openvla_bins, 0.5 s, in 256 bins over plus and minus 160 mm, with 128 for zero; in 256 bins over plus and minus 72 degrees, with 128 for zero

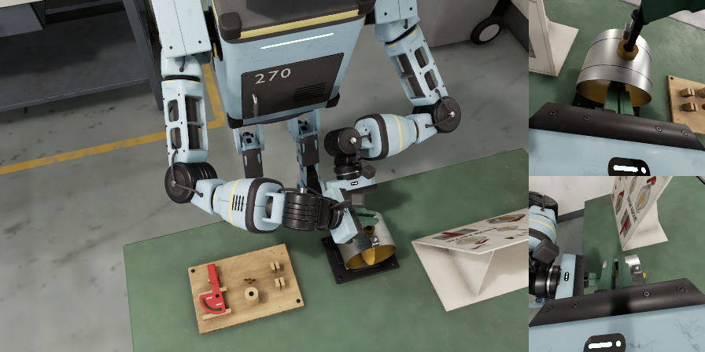R 238 94 994, 80 12 58, 26 81 -52, 7. L 235 121 1100, 21 97 6, -96 22 -14, 1. Base. Camera 1097, -2 -54 -84

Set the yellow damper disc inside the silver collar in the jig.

128 142 150 128 128 128 0 128 128 128 128 128 128 0 128 128 128
